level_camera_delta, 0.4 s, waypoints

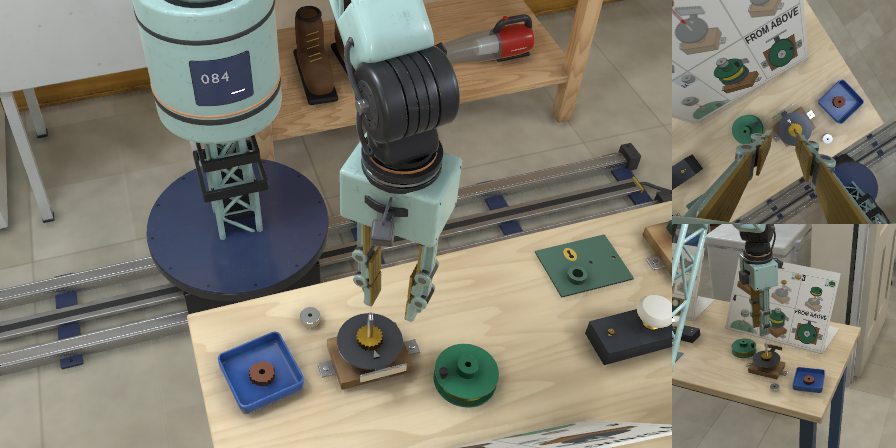R 67 878 658, 0 100 0, -90 0 44, 47. Camera 1052, -1 75 67, 100 1 0

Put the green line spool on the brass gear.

R586527479500522500500
